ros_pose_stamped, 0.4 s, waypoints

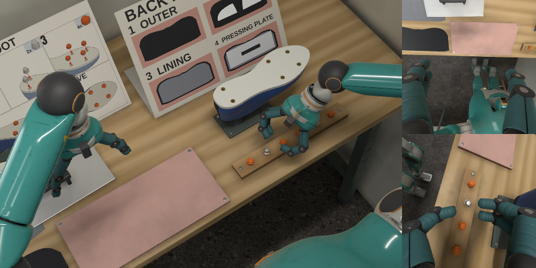R 451 -208 64, 9 57 -82, 92 27 29, 33, tips 0 -28 129, 12 22 131, -12 22 131. L 455 223 357, 0 0 -100, 0 -100 0, 126, tips 0 75 145, 12 -74 147, -12 -74 147. Base. Camera -151 303 1386, 46 -24 -85, -52 -86 -4
right_pose: {position: {x: 0.4512, y: -0.2076, z: 0.0639}, orientation: {x: -0.539, y: -0.787, z: -0.274, w: 0.128}}
right_gripper: {position: 0.0331}
right_thumb: {thumb_x: 0.0000, thumb_y: -0.0285, thumb_z: 0.1293}
right_index: {index_x: 0.0115, index_y: 0.0217, index_z: 0.1307}
right_middle: {middle_x: -0.0115, middle_y: 0.0218, middle_z: 0.1307}
left_pose: {position: {x: 0.4550, y: 0.2234, z: 0.3573}, orientation: {x: 1.000, y: 0.000, z: 0.001, w: 0.000}}
left_gripper: {position: 0.1261}
left_thumb: {thumb_x: 0.0000, thumb_y: 0.0751, thumb_z: 0.1454}
left_index: {index_x: 0.0115, index_y: -0.0741, index_z: 0.1465}
left_middle: {middle_x: -0.0115, middle_y: -0.0741, middle_z: 0.1465}
base: {forward: 0.0000, left: 0.0000, turn_left: 0.000}

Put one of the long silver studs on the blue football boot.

right_pose: {position: {x: 0.4553, y: -0.1999, z: 0.0602}, orientation: {x: -0.497, y: -0.862, z: -0.088, w: 0.032}}
right_gripper: {position: 0.0231}
right_thumb: {thumb_x: 0.0000, thumb_y: -0.0218, thumb_z: 0.1295}
right_index: {index_x: 0.0115, index_y: 0.0187, index_z: 0.1308}
right_middle: {middle_x: -0.0115, middle_y: 0.0180, middle_z: 0.1301}
left_pose: {position: {x: 0.4550, y: 0.2236, z: 0.3573}, orientation: {x: 1.000, y: 0.000, z: 0.001, w: 0.001}}
